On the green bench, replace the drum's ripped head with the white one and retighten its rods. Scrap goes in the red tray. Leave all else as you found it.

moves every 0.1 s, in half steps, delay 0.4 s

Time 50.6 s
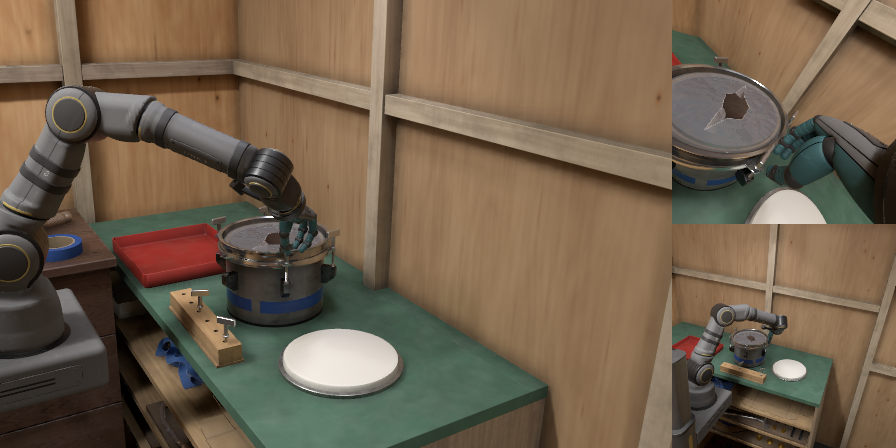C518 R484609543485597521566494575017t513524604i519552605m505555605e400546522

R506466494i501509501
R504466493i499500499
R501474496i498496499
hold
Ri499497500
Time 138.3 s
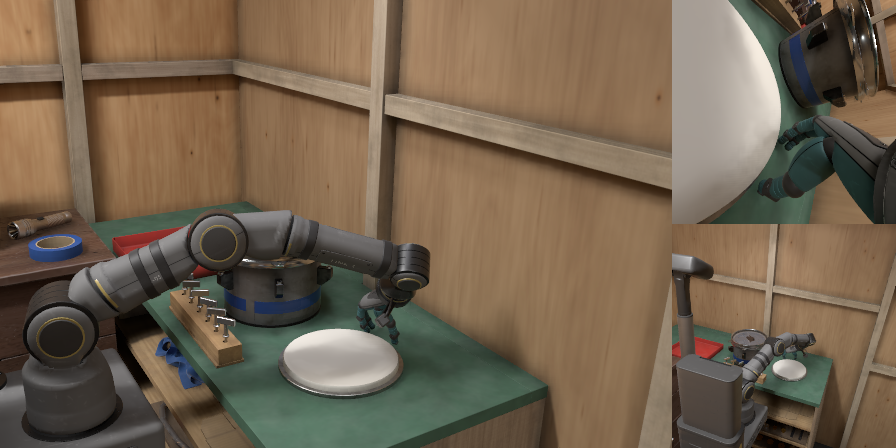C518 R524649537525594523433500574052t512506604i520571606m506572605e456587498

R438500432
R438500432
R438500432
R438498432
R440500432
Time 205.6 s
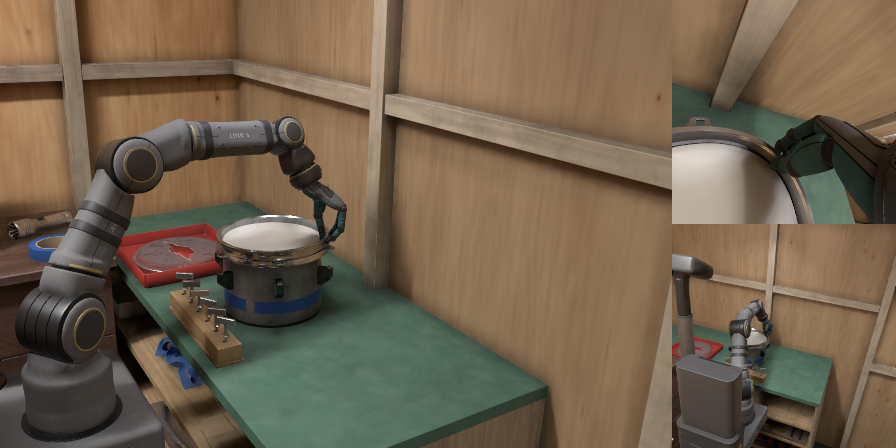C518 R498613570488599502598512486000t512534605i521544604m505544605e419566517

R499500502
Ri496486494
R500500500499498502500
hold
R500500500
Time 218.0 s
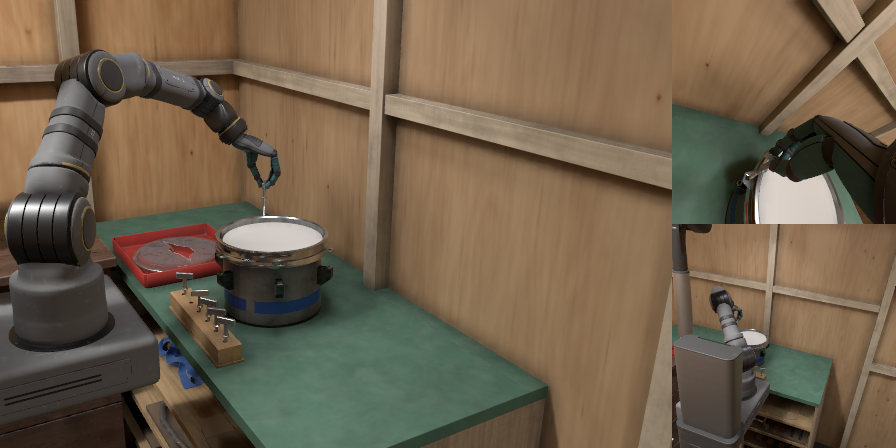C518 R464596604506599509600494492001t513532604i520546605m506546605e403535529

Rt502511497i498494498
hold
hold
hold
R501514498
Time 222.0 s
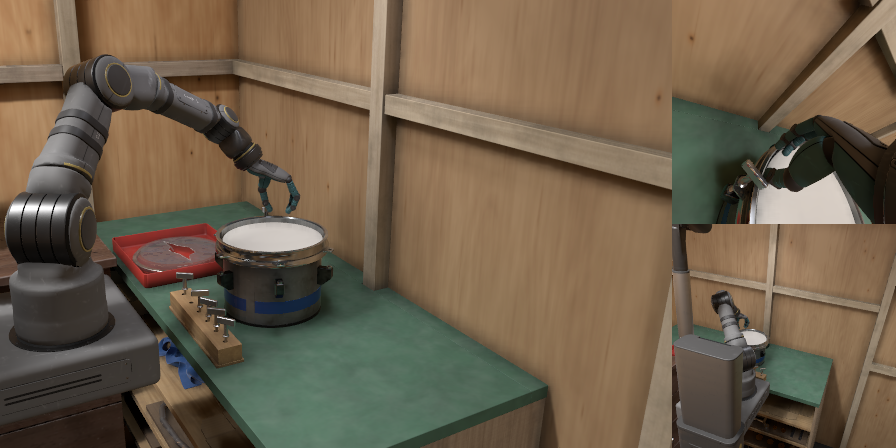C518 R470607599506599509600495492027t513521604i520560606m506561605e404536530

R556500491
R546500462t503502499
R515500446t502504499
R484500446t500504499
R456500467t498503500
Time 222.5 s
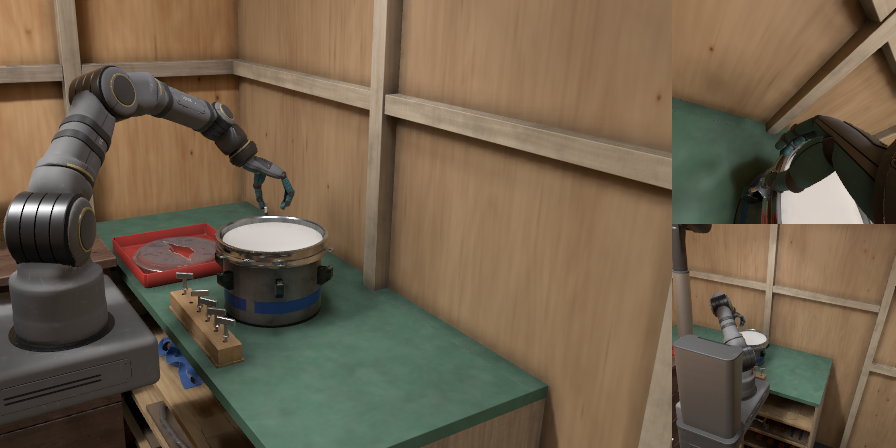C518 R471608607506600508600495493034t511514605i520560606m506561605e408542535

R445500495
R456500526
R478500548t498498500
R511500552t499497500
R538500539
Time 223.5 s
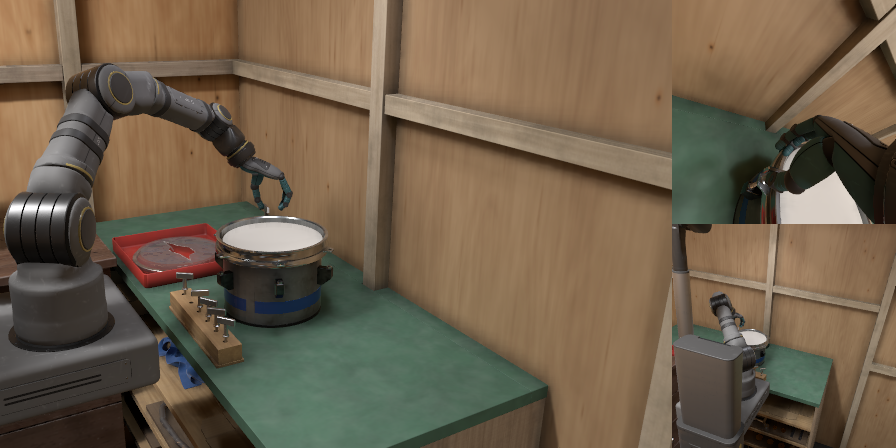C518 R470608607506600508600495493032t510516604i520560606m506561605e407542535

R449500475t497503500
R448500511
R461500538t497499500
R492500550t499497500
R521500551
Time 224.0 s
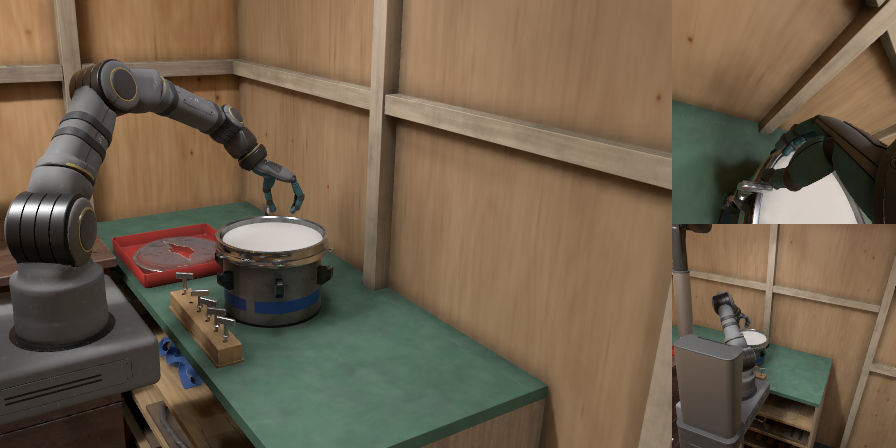C518 R473608600506599509600495492028t515520605i520560606m506561605e405536531

R546500527t502497500
R557500499
R547500465t503501499
R524500447
R490500446t500503499
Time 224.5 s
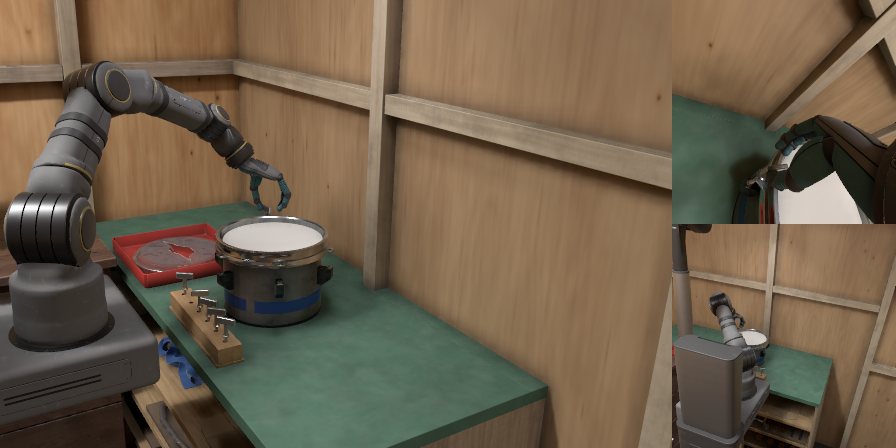C518 R468608607506599508600495492031t510517605i520560606m506561605e406542535

R460500460
R446500491t497501500
R450500519
R476500541t498498501
R504502547
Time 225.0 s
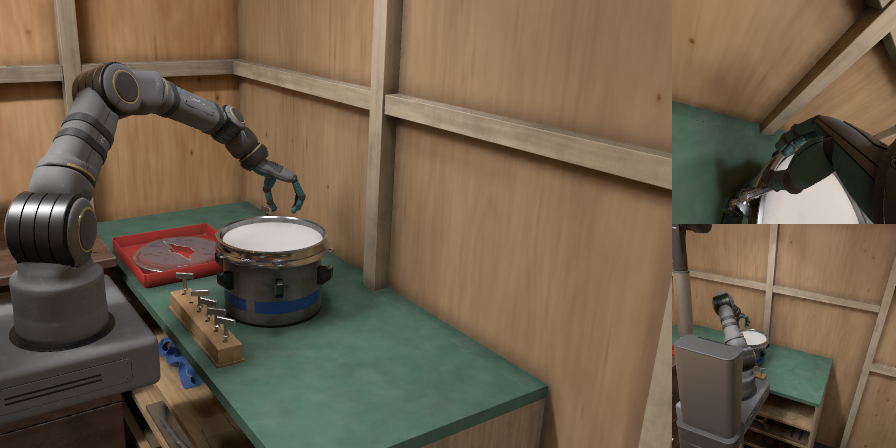C518 R474608600506599509600495492029t515519604i520560606m506561605e406537531

R516500537
Rt502498501
Rt503500501
Rt503501500
Rt503503500
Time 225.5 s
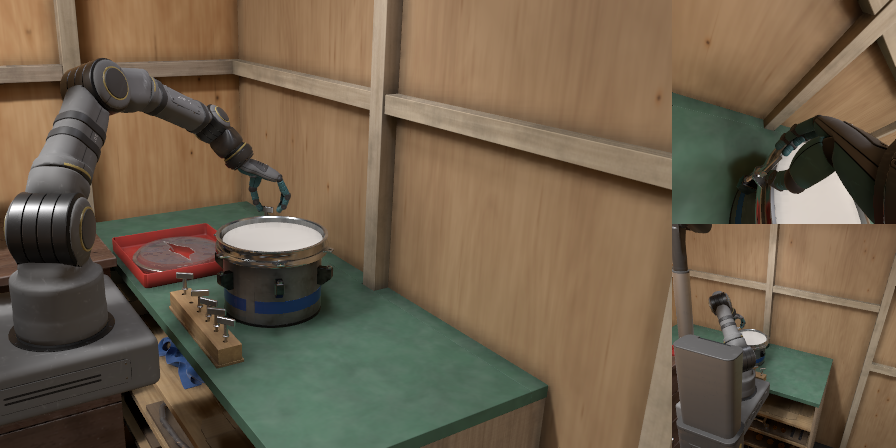C518 R468608605506599508600495492030t510518604i520560606m506561605e405541534

hold
Rt502503500
Rt502503499
R503500499t502504499
hold
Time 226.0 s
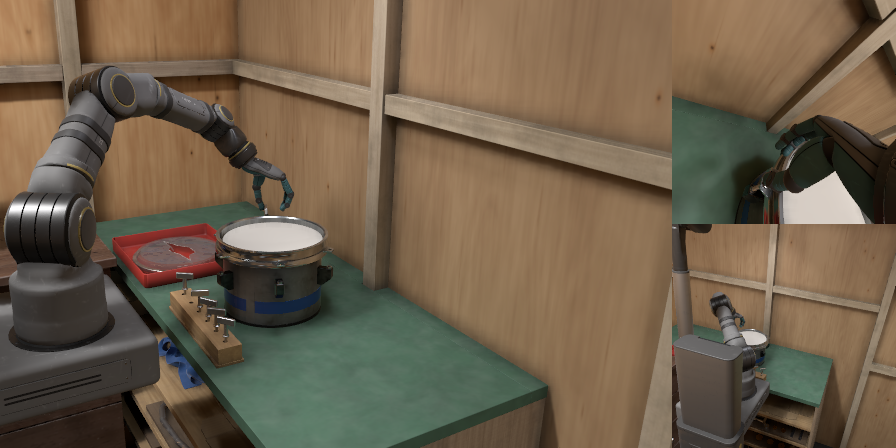C518 R469608607506599508600495493032t512516605i520560606m506561605e405541535

hold
hold
Rt500503500
R503496499
R499478497
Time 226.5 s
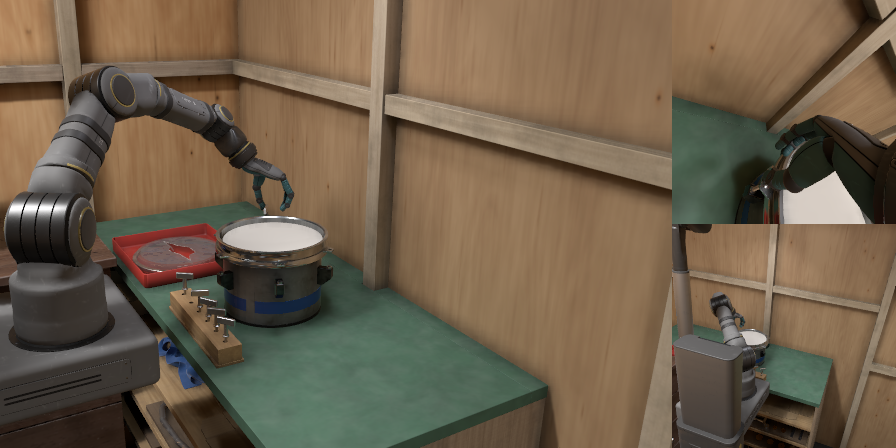C518 R469609607506599508600495492030t514518604i520560606m506561605e405541535

R497460491500504500500t500501500i500497500m500498500
R493450464499522502500t500504500i500498500m500499500
R489450431501546504500t500508498i500496499m500497499
R483452389500572506500t500512498i499494499m500495499
R480454355500588506500t499498500i501500500m500499500
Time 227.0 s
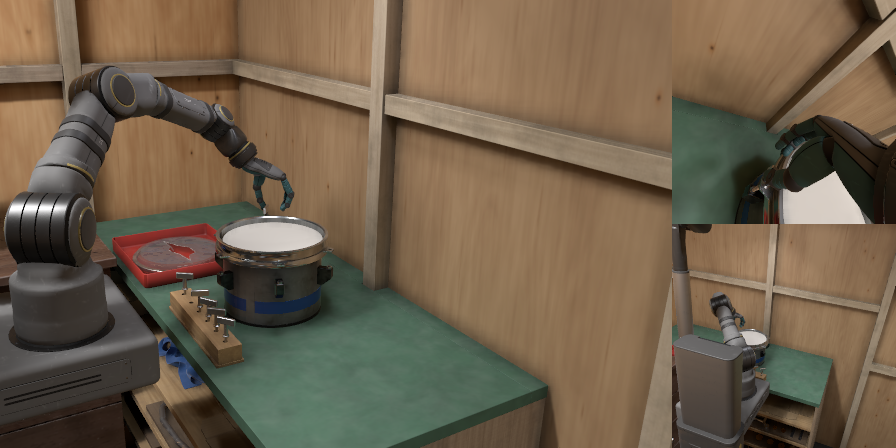C518 R469607607506599509600495492029t514519605i520560606m506561605e405540534

R477464331500594506500i500502501
R477476316500596506500
R479490310500594506500i500501500
R480502309498592508500
R479518310498592508500
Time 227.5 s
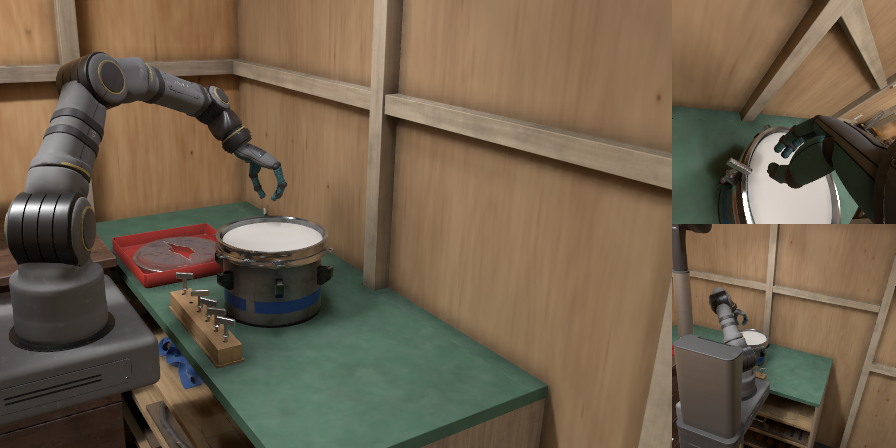C518 R466598589506600507590498456019t513525604i520556605m506557605e401532526

R479534312498592508500e507468439
R479554317498594508500
R481570326499594508500
R481586343499592508500
R484594367499586508500
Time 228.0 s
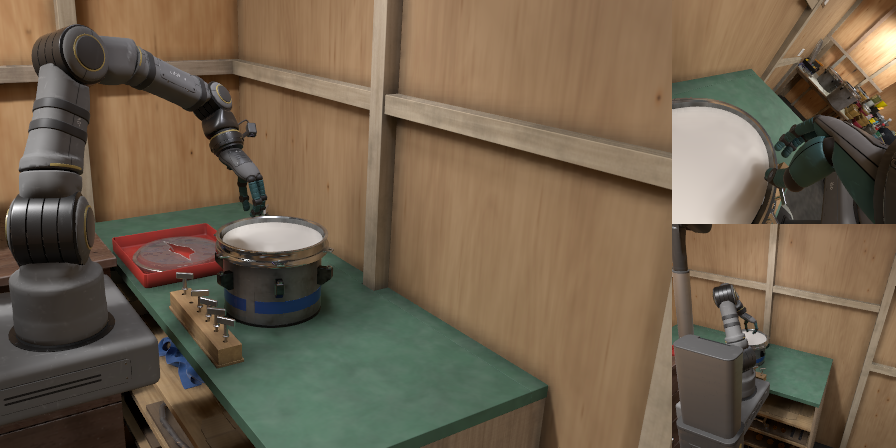C518 R462597552505600504546501411025t512520604i520558605m506558605e401522512

R486590405498566506500
R491576443499544504500
R494550473
R498526487500510500500
hold
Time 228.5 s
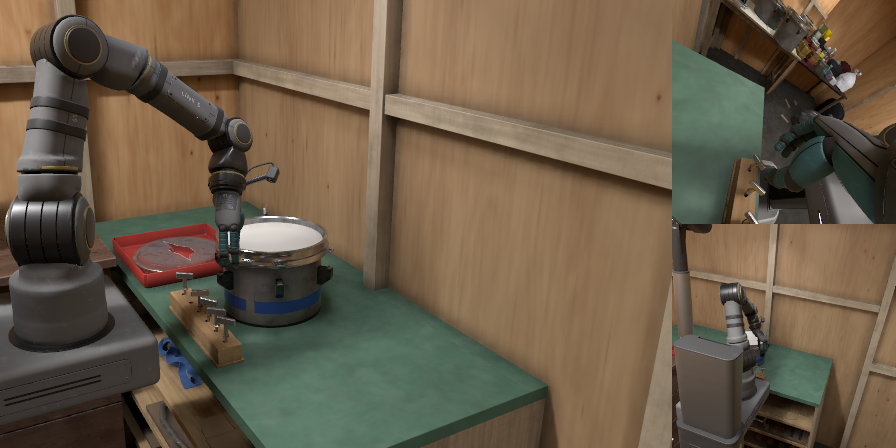C518 R458612521502600502486502401025t512520604i520558605m506558605e405521510

hold
hold
R502498501
R502508501501500503500t500505500i500495500m500496500
R503528503501504509500
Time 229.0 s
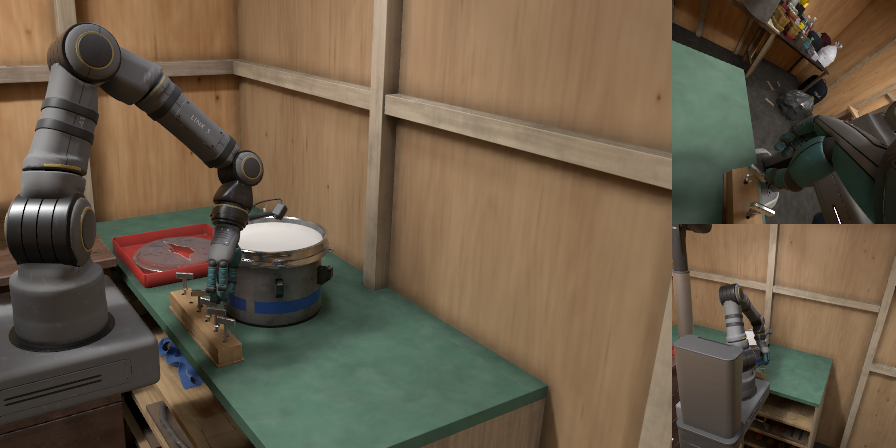C518 R457620515502600501472502404025t512520604i520558605m506558605e406524514

R503546503501506509500m500496500
R501556504t500503500m500499500
R498554506t500501500m500499500
R497546503501500503500t500502500i500498500m500499500
R497532501t500499500i500501500
R498518499t500499500i500501500
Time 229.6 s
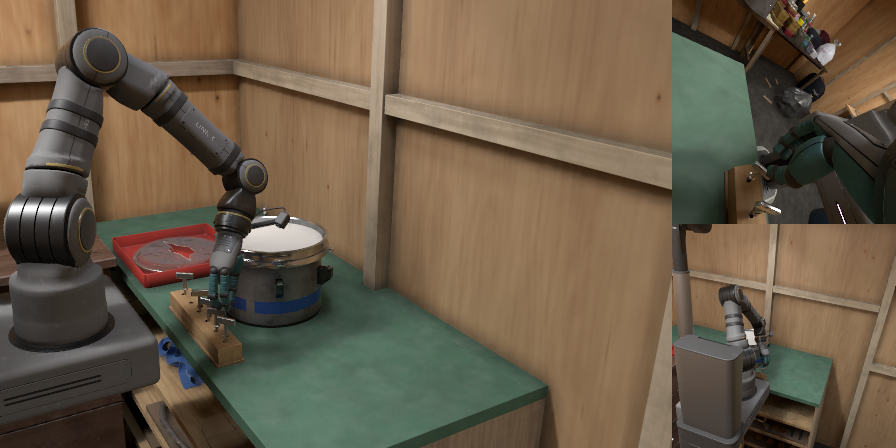C518 R457626516498600502470501405015t513525604i520553605m506554605e409527519

R500508500t500499500
hold
Rt500504500i500495500m500496500
hold
Rt500504500i500495500m500496500
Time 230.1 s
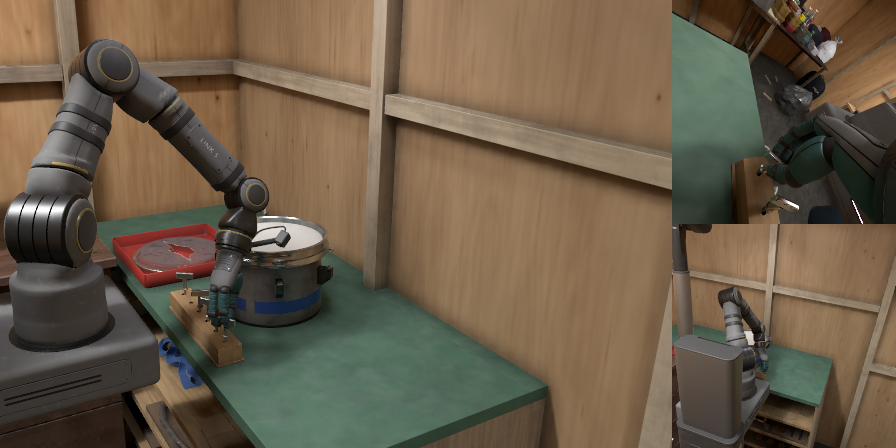C518 R456632517497600502470501405015t513525604i520553605m505553605e410530523

Rt500504500i500494500m500496500
Rt500504500i500495500m500496500
Rt500504500i500494499m500496500
Rt500502499i499498499m500499500
Rt501506498i499497499m500499499
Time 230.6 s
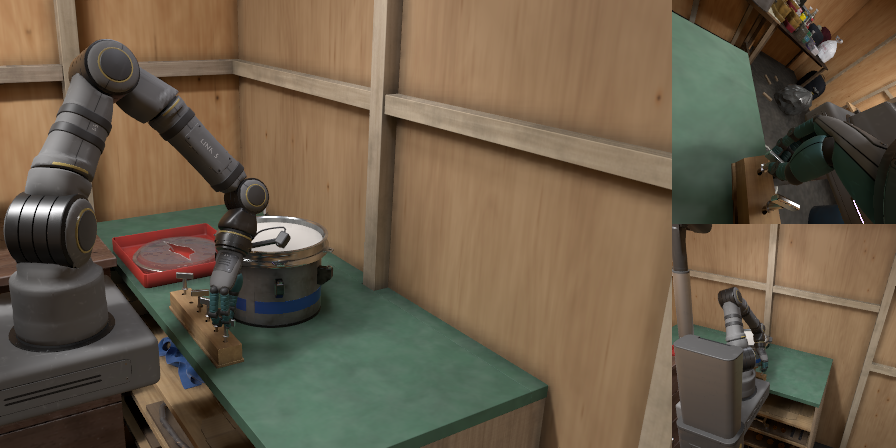C518 R456633517497600502470501405005t513530604i520547606m506548605e410530523

Rt501511496i498496498m499497498
Rt501512496i498495498m499496498
Ri499494498m499495498
hold
hold
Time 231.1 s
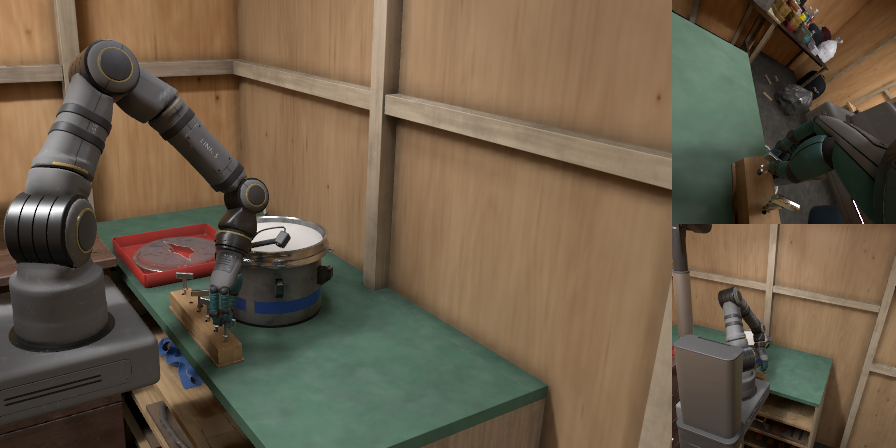C518 R456633517497600502470501405002t513531604i520545606m505547605e410530523

R503482497
R506462496
R506442494
R510428495500498500500
R520410511499482497500
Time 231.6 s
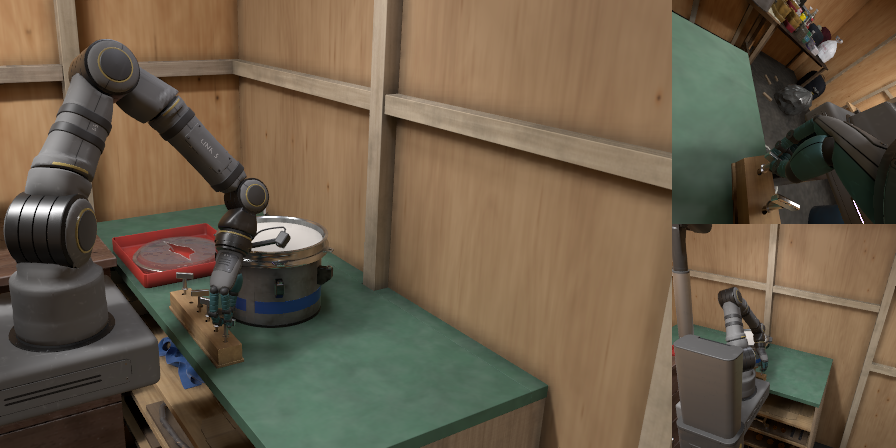C518 R456632517497600502470501405001t512531604i521545606m505547605e410530523

R534394532497466495500
R548378560497448491500
R560370580495438490500
R569372600494430487500
R574384610494426487500
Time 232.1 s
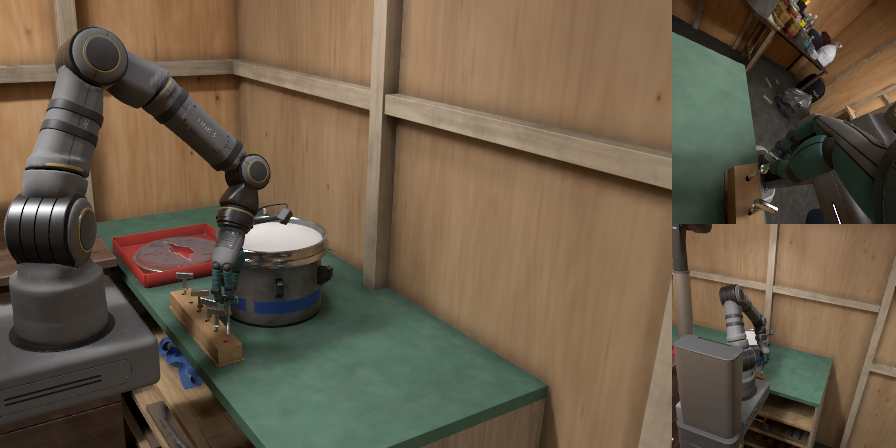C518 R459617518498600502476501403001t512531604i521545606m505547605e407524514

R571414607494426486500
R560450593494432487500
R543492562495450490500
R524522535497470495500
R512528514
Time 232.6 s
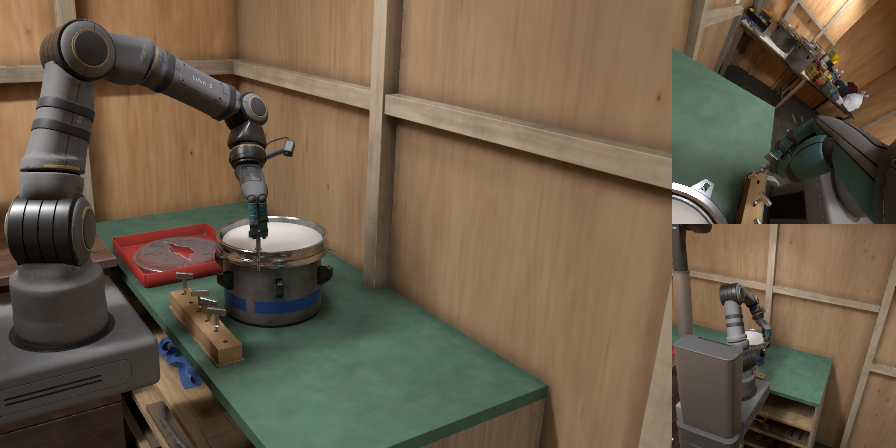C518 R472594536505600499522498402001t512531604i521545606m505547605e405523512

R505520504501494498500
hold
Rt502511496i498493497m500495497
hold
hold
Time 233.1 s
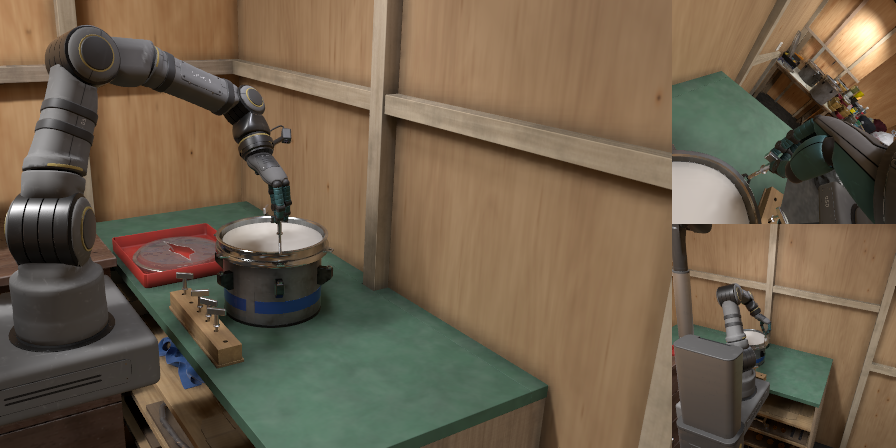C518 R477595544510600499543495410001t512531604i521545606m505547605e405525516

R502506501497500503500
R501512503492500504500
R503520503492500504500
R502524501493500502500
R502518501
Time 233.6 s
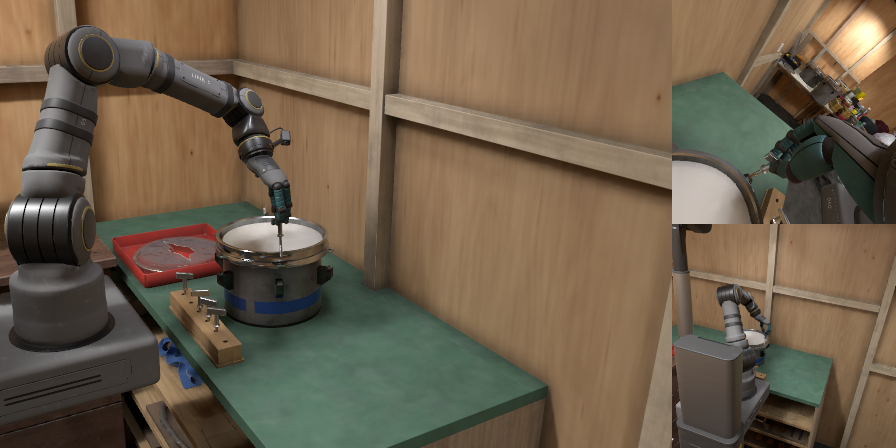C518 R477595544510599499543494410001t512531604i521544605m505546605e405525516

hold
hold
hold
R501516498
R501532498
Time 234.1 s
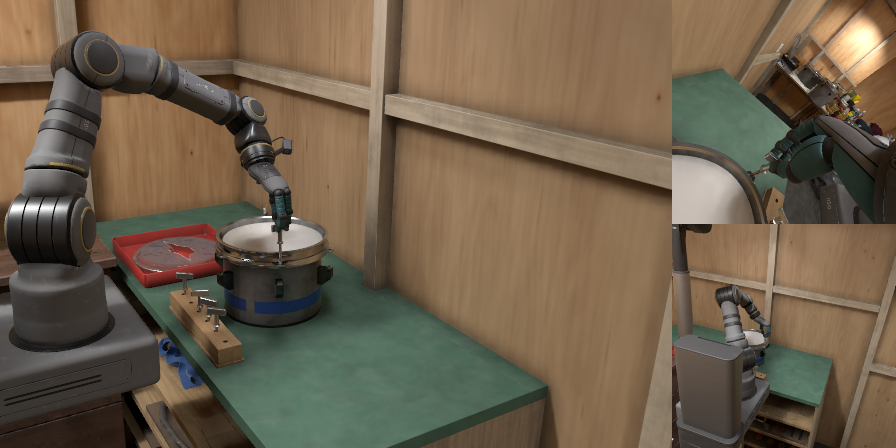C518 R477599545508599494543491410001t512531604i521544605m505546605e406527520

R501544496501500503500
R501544496
R501534496
R501524498
R501514498
hold
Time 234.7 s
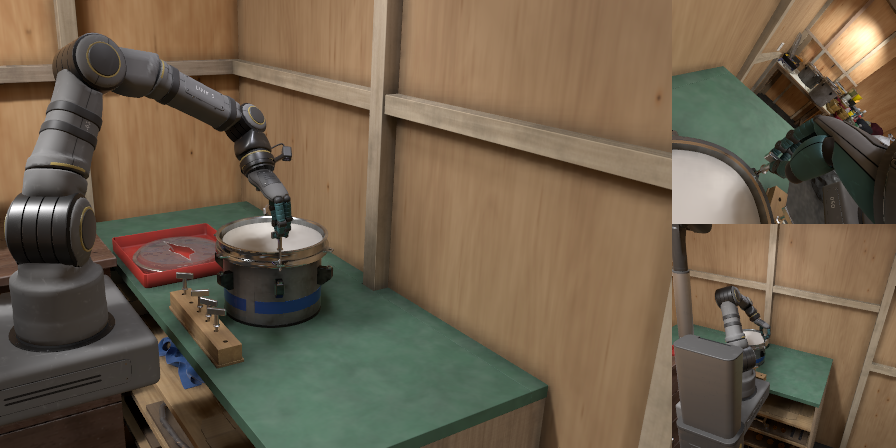C518 R477604545508600495543492410001t512531604i521544605m505546605e406529522

hold
hold
Rt501505499i499497499m500497499
Rt500499500i500499500m500499500
Ri500501500m500501500
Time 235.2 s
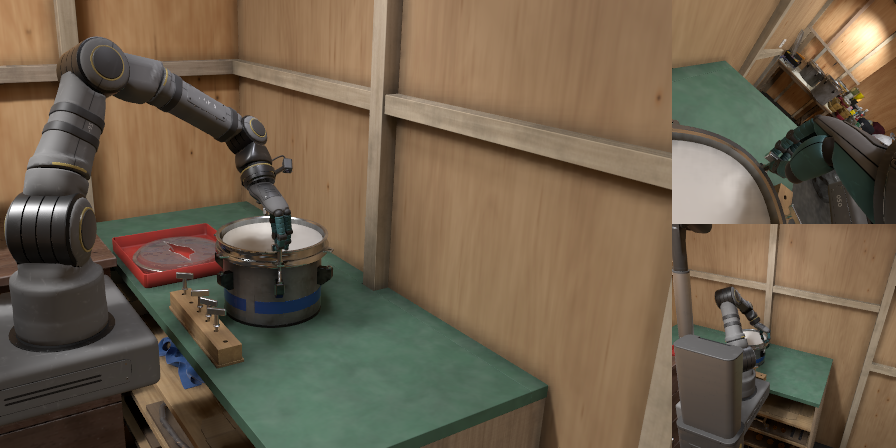C518 R477608544508600495544492410003t512530604i521545606m505547605e406529523

Rt500499500i500502500m500502500
Rt500498500i500502500m500502500
R502500501t500497500i500503500m500503500
Rt500492500i500511500m500508500
Rt500489500i500513500m500511500
Rt500492500i499510500
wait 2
Rt501499500
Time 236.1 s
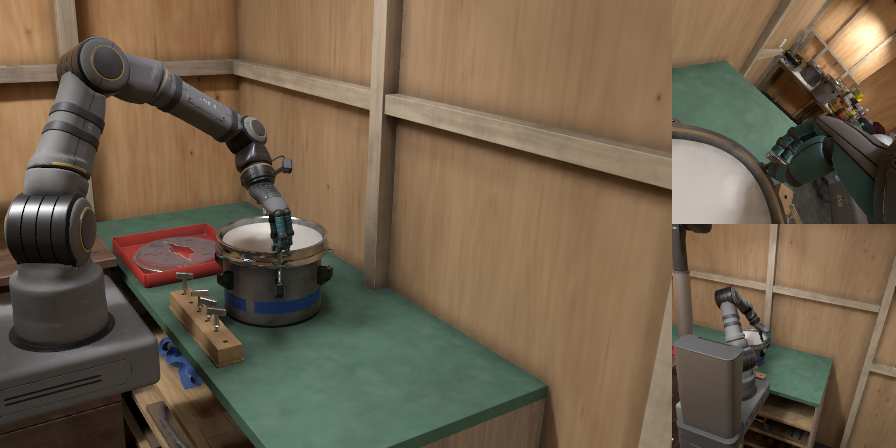C518 R477608544508600495544492410020t512523604i521555606m505556605e406529523

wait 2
R513498494503496499500
R531494487508490496500
R545494472508486494500
R544494455508482496500
R522498446503482497500
R491498444502480501500t500502500
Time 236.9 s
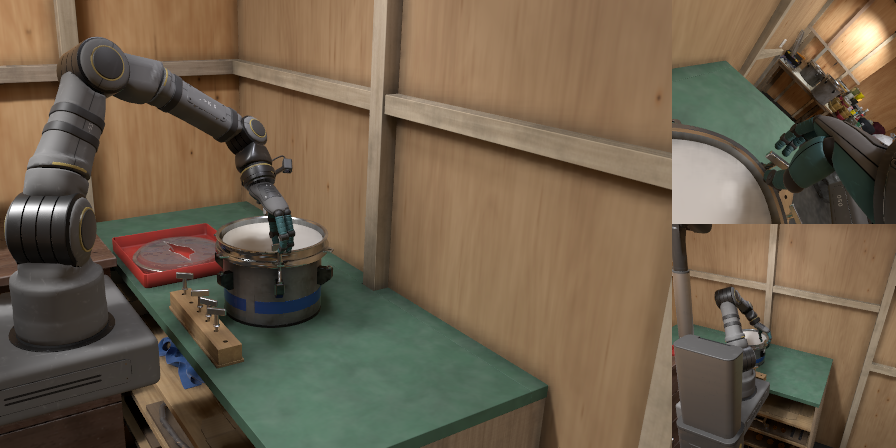C518 R478608544508600496544493411029t513518604i520560606m505561605e407529522

R465500466500480500500t499503500
R449500494500480500500t498503500
R456502526500480500500
R477502551500480500500
R509500556500480500500t498499500
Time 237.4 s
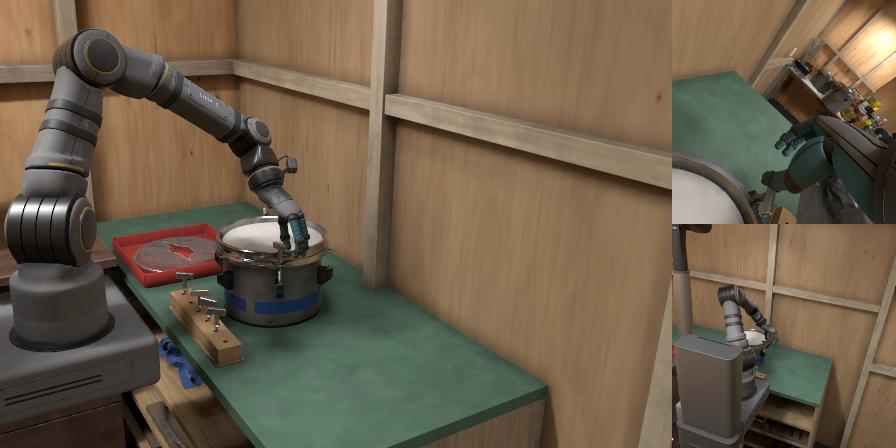C518 R483607536510599501555495416031t514517605i520560606m505561605e406523514

R540500545500480500500t499498500
R556500516500482500500t500497500
R556500484500482500500t502497500
R536500459500482500500t503499500
R508500444500482500500t503502500
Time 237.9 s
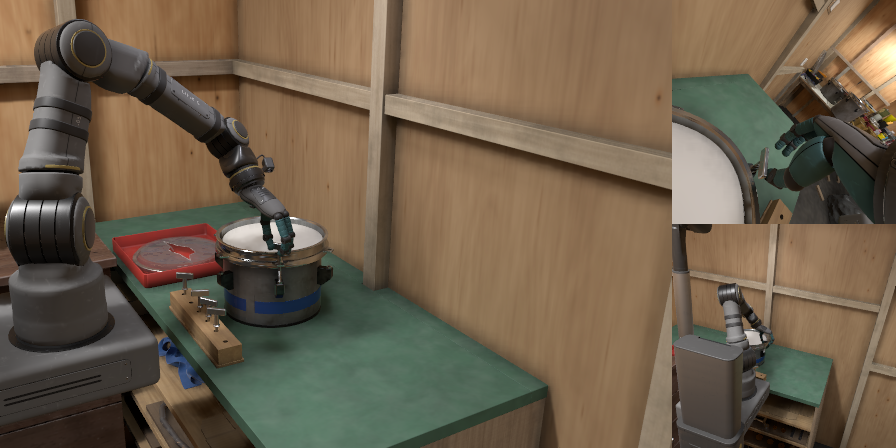C518 R477607542510599502566495425027t511521604i520560606m505561605e404523513

R477500453500480500500t502504500
R453500476500480500500t500505499
R450502511500480500500t498503499
R464502541500480500500t497500500e484498497
R493502554500480500500
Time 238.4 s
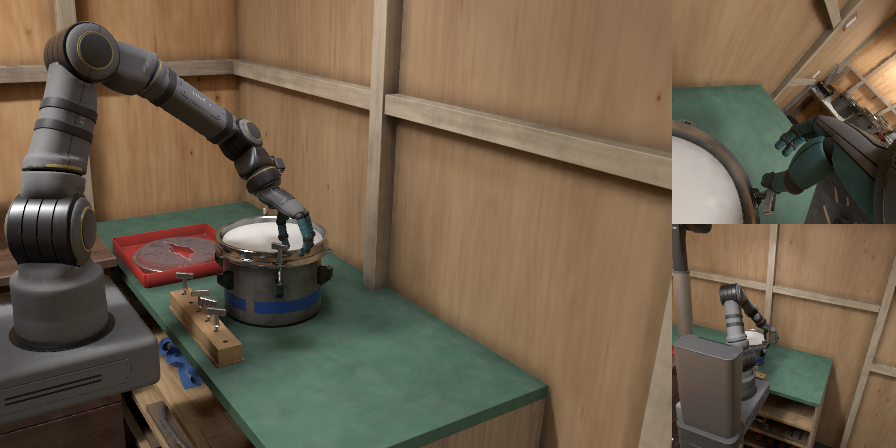C518 R484607538510599503575495434032t515515605i520560606m505561605e405521509

R525500554500480500500t498497501
R548500532500482500500t499497501
R558500502500482500500t501497500
R547500471500482500500t502499500
R525500449502480501500t503501500
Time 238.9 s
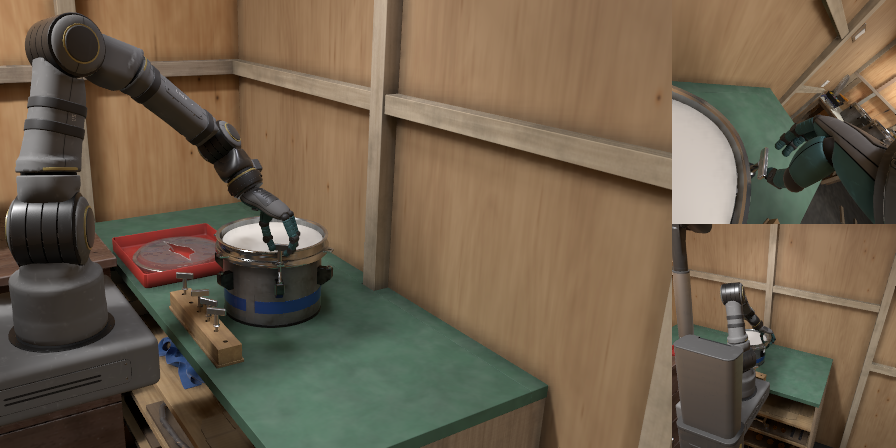C518 R478608542509599504583495445027t512521604i520560606m505561605e403520507

R491500449502480501500t502504500
R462502462500480500500t500505500
R448502492500480500500t497503499
R452502526500480500500
R476500549500480500500t497498500
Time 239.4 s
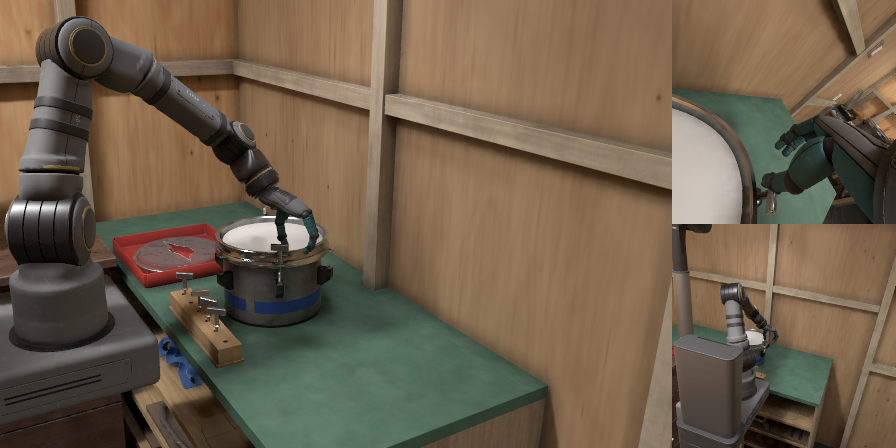C518 R486608541509599506590495456033t515515605i520560606m505561605e405519505

R508500559500482500500
R536500545500482500500t499497501
R555500520500480500500t501497501
R555500486500480500500t503499500
R539500458500480500500
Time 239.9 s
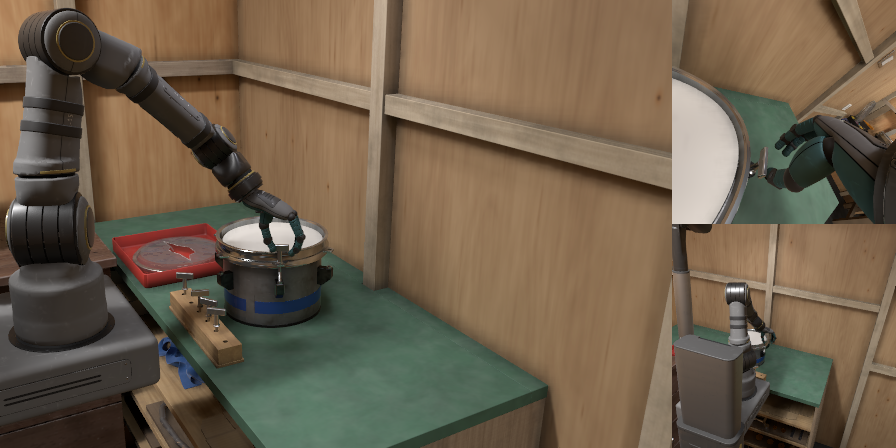C518 R478608542508599507595495469027t511521604i520560606m505561605e404518500

R508500448500482500500t502504499
R474500452500482500500
R453502476500480500500t498503500
R446502510500480500500t497500500
R462502540500480500500
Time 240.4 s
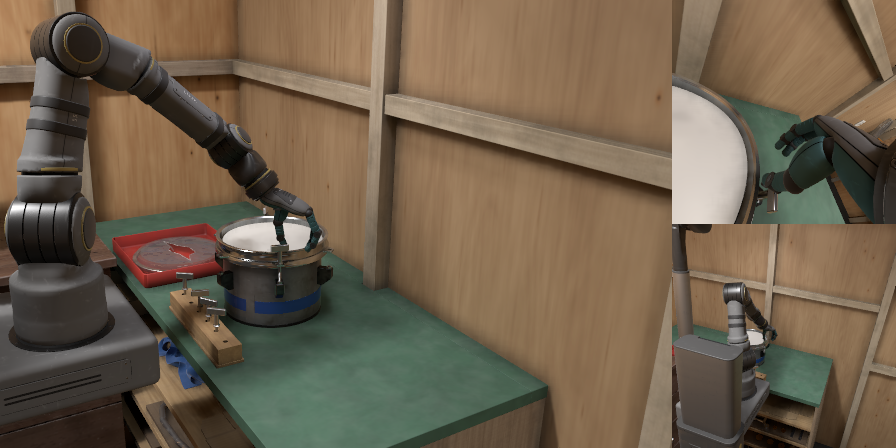C518 R486608543507599507598495482032t515515605i520560606m505561605e406518501

R489502560500480500500t498497501
R520502555499480502500
R548500534501482503500t501497501
R553500505502482501500
R545500472502482501500t503501500
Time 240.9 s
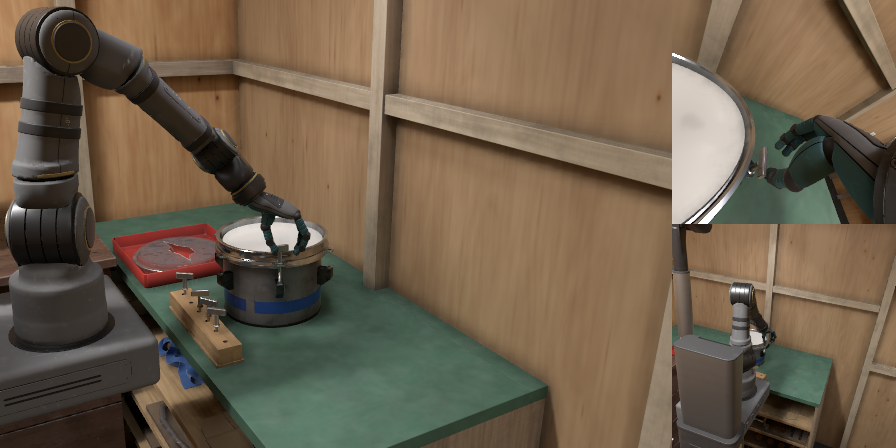C518 R479608542506599508600494495027t512521604i520560606m505561605e405516493

R525500462501484498500
Rt500504499
R505500478t496504499
R502500488500498500500t494502499
Rt492500499
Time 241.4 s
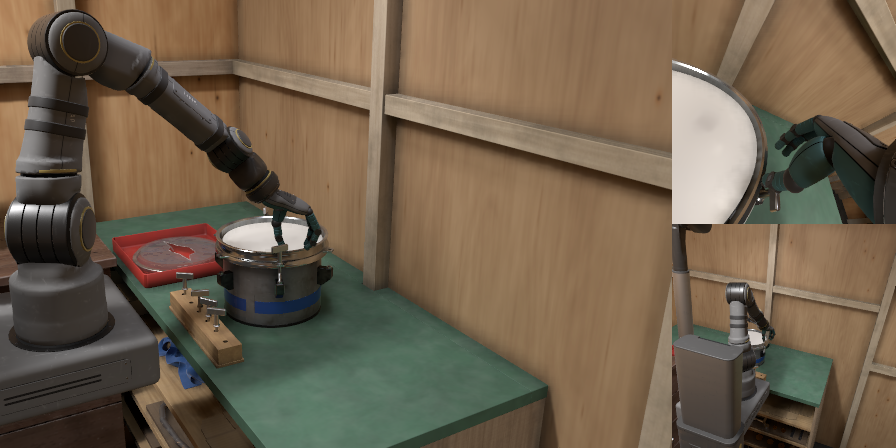C518 R485608546504599509600495508033t515514605i520560606m505561605e407517498

Rt491499500
R502502494t491497500
hold
Rt493496500
Rt493495500
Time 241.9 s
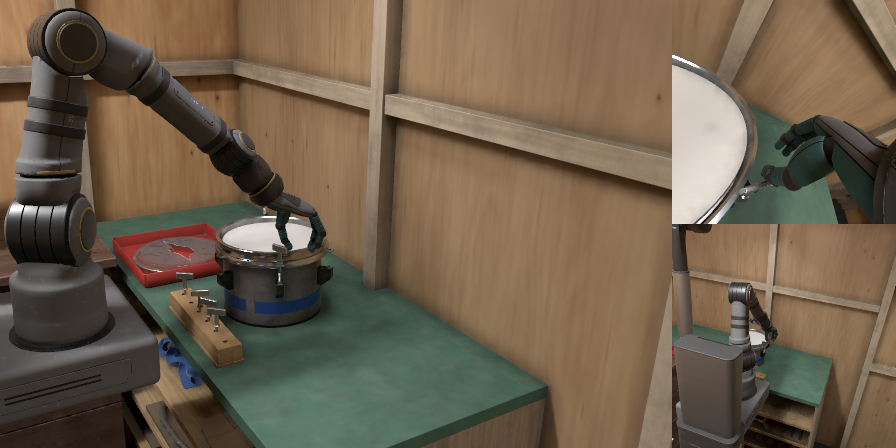C518 R486608544504599510599495511026t516521604i520560606m505561605e407517496

Rt493495500
Rt493494500
Rt494494501
Rt494494501
Rt494494501
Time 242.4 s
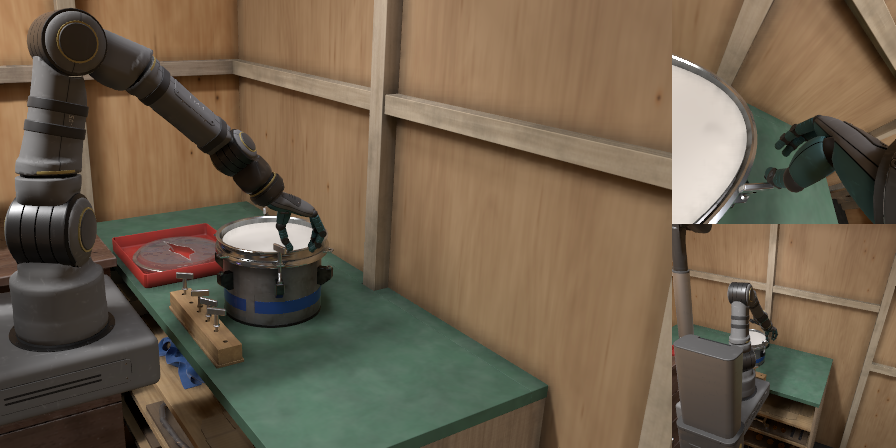C518 R486608544504599510599495511027t513521604i520560606m505561605e407517496

Rt494494500
R499498496t498499500i500498500
R500482500t499500500m500497500
R494470504500502500500t499500500
R479468506500510500500m500498500
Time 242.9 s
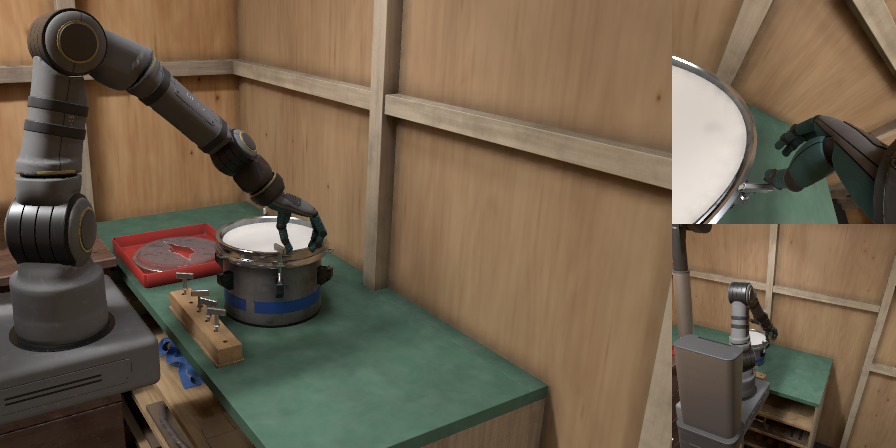C518 R486608544504599510599495511028t512519605i520560606m505561605e407517496

R460478506500516500500t501501500
R448494506500520500500
R448506506500518500500
R465520503500514500500
R482528503t500505500i500495500m500496500
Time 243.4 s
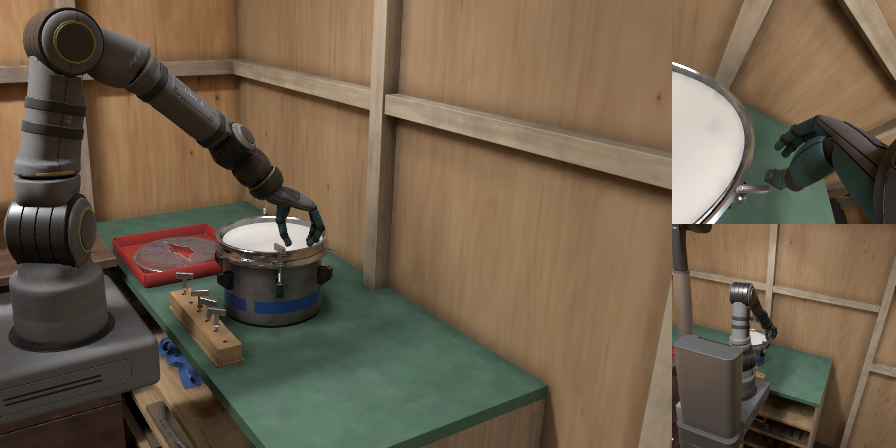C518 R485604544504599509599495509026t511520605i520558606m505558605e406516492

R496528501t501507498i499495499m500497499
R500522500499504502500t500501500i500498500m500499500
R503512499499518502500t500503499i500497499m500499499
R503506499500534500500t502516495i499491497m500492497
R502500501500546500500t503528487i498485494m499486494
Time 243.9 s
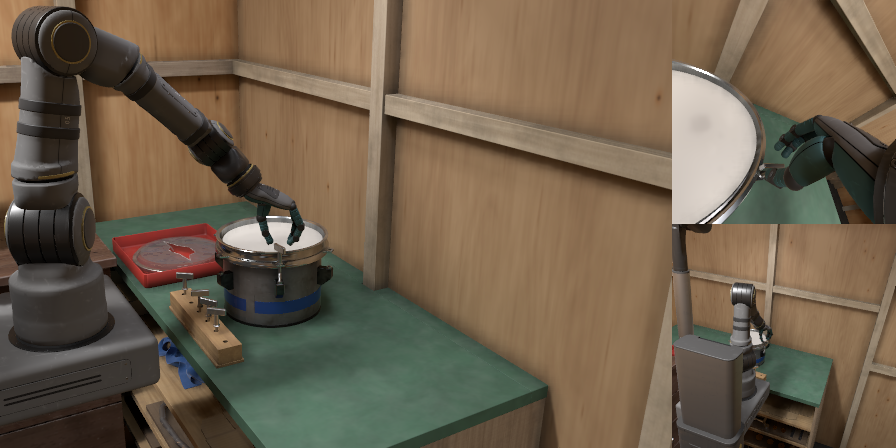C518 R477607545506599509600494499020t512523605i520556606m505556605e406516491

R502500501500550500500t504525489i498489496m499488495
R504498501500552500500t503515494i499497499m500491497e489514555
R506498500500552500500t504511496i500499501m500493498
R504498499500554500500t504508498i500501501m500495499
R504500499500554500500t504504499i501503501m499496499
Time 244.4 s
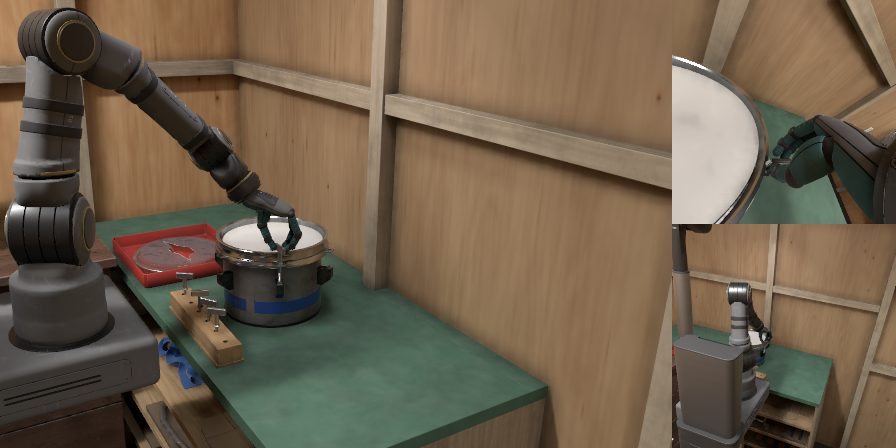C518 R477609545507599508598495481004t511532602i519544602m505552604e405517498

R504500499500554500500t504501500i501504501m500497499
R504500499500552500500t504499500i501505501m500498499
R504502499500552500500t505499500i500504501
R504502499500552500500i500503501m499499499
R503502499499554502500
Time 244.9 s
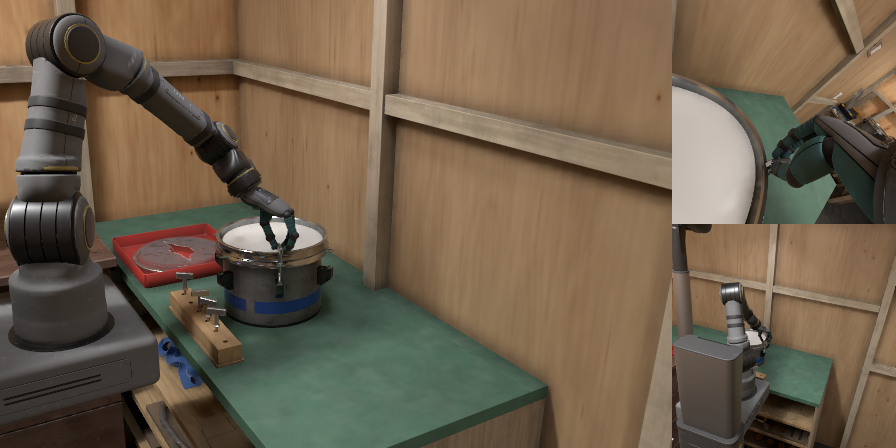C518 R477609545509599505585495448008t510529603i519546603m505554605e403521509

R503500499499552502500t506503500m499498499
R503500499500552500500t507507499i500498499m499495498
R503500499500552500500t508511498i500495499m499493498
R503500499500552500500i500496499
R503500497500548500500t508508498i500499500m499494498
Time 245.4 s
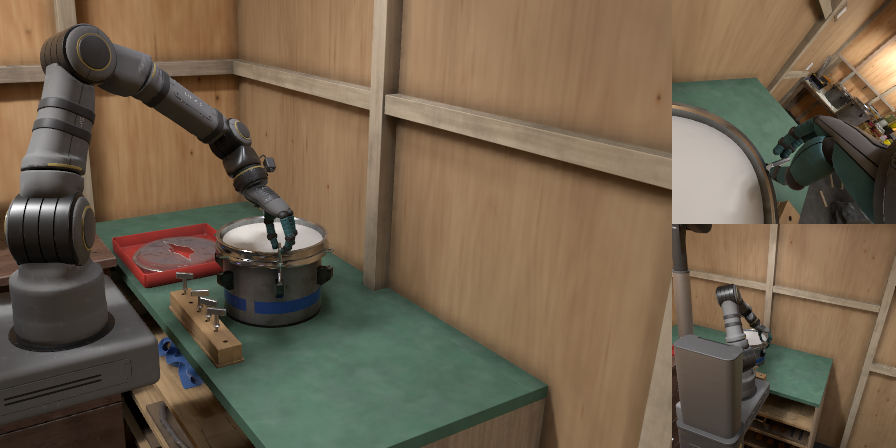C518 R478609545510599501561495421014t509526603i519551605m506555605e405526518

R503502497500534500500t508505499i500502501m499494498
Rt507502500i500503501m499496499
Rt506501500i500503501m499497499
Rt506501500
Rt506501500i500502500m499498499
